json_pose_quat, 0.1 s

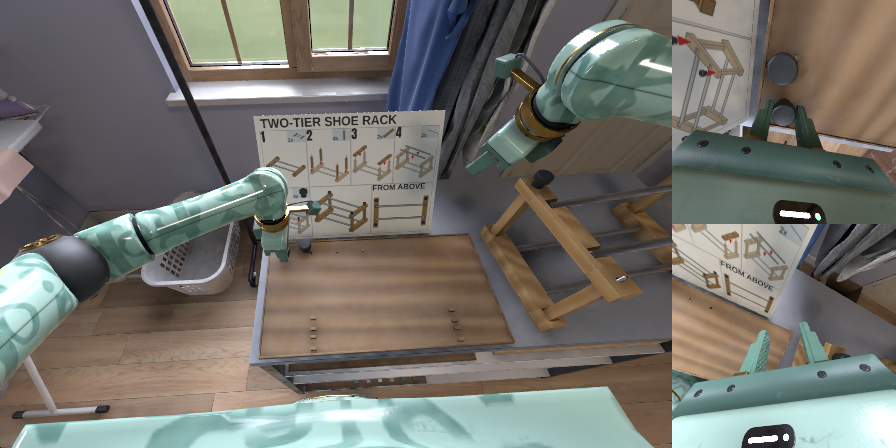R 486 -291 275, 43 2 -90, 58 -78 25, 42. L 463 104 30, -1 0 -100, -100 -1 1, 30. Base. Camera 123 -4 594, 59 -3 -81, -5 -100 0
{"right": {"position": [0.486, -0.291, 0.275], "rotation": [0.063, 0.919, 0.329, 0.209], "gripper": 0.042}, "left": {"position": [0.463, 0.104, 0.030], "rotation": [0.004, 0.711, -0.703, -0.001], "gripper": 0.030}, "base": [0.000, 0.000, 0.000]}

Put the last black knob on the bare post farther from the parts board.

{"right": {"position": [0.486, -0.276, 0.267], "rotation": [0.060, 0.920, 0.330, 0.201]}, "left": {"position": [0.463, 0.105, 0.049], "rotation": [0.004, 0.714, -0.700, -0.001], "gripper": 0.000}}
